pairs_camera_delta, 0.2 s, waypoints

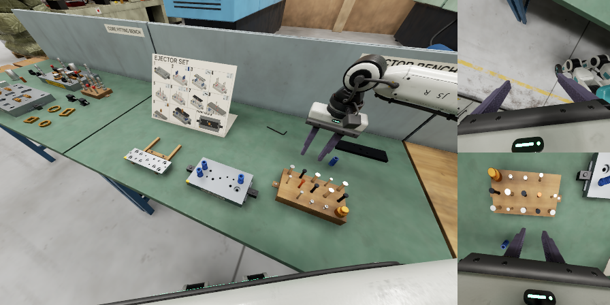R 283 4 516, -1 66 76, -88 -36 30, 44. L -546 166 215, 0 66 75, 99 -9 8, 128. Base. Head -7 49. Camera 496, 0 -66 -75

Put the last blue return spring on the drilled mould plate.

R: position x=+50 y=-8 z=+9 rotation rx=+0.1 ry=+0.3 rz=-0.2 | base forward=+0 left=+0 turn_left=+0.0
